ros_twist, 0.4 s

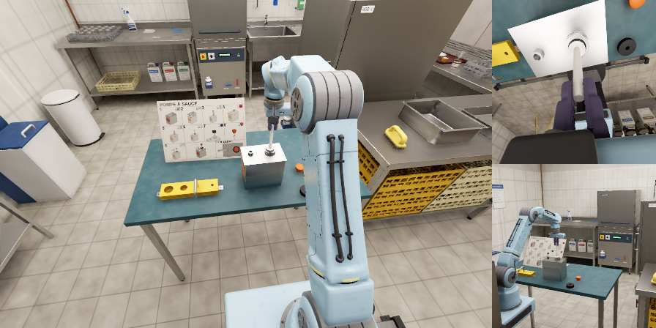R 645 -4 1146, 0 0 -100, 0 -100 0, 10. Base. Camera 21 174 1578, 71 -9 -70, -13 -99 0

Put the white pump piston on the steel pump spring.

twist: {linear: {x: 0.000, y: 0.000, z: -0.090}, angular: {x: 0.00, y: 0.00, z: 0.00}}
gripper: {position: 0.000}
cmd_vel: {linear: {x: 0.000, y: 0.000}, angular: {z: 0.000}}
